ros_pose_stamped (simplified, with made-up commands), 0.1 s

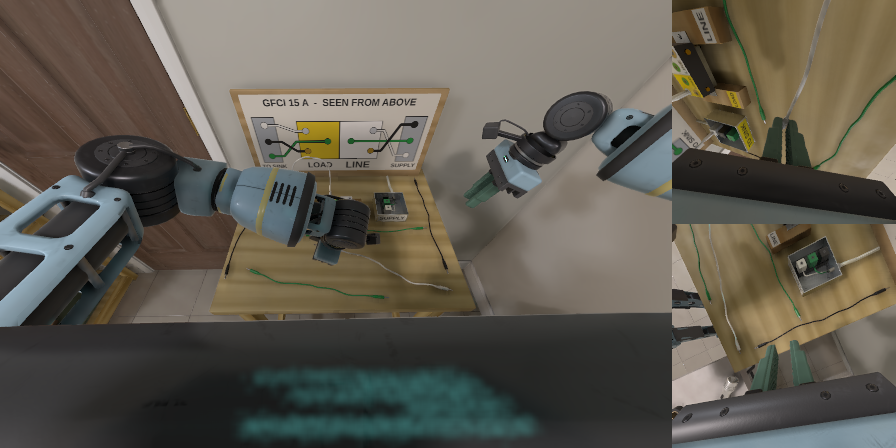R 472 -324 184, 6 33 -94, 98 -21 -1, 18. L 428 28 64, 38 27 -89, -91 30 -30, 7. Base. Head -1 52. Camera 114 -2 556, 61 -1 -79, -2 -100 0
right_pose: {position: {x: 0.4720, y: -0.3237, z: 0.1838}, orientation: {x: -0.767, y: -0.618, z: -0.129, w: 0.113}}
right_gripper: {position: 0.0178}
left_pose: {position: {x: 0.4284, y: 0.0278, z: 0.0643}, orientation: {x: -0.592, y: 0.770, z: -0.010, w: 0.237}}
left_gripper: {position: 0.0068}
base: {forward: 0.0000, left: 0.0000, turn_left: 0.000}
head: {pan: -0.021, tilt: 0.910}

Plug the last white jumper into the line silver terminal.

right_pose: {position: {x: 0.4720, y: -0.3237, z: 0.1839}, orientation: {x: -0.767, y: -0.618, z: -0.129, w: 0.113}}
left_pose: {position: {x: 0.4358, y: 0.0242, z: 0.0824}, orientation: {x: -0.619, y: 0.752, z: -0.085, w: 0.212}}
left_gripper: {position: 0.0000}
base: {forward: 0.0000, left: 0.0001, turn_left: 0.000}
